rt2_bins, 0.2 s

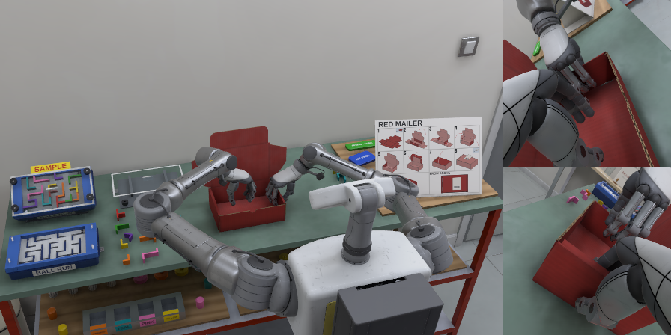R 713 -37 30, 0 15 -99, -3 99 15, 3, tips 17 43 132, 25 62 135, 6 63 134, -11 63 131. L 698 112 83, 1 -1 -100, -22 97 -1, 44, tips 14 -21 134, 24 -81 136, 6 -81 135, -11 -82 131. Base. Camera -761 495 1274, 79 -23 -57, -27 -96 1

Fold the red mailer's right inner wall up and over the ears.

0 127 128 124 128 128 128 254 128 128 128 128 128 128 128 128 128 128 128 128 124 126 134 124 125 144 147 128 128 128 128 128 128 128 128 128 128 128 128 128 128 128
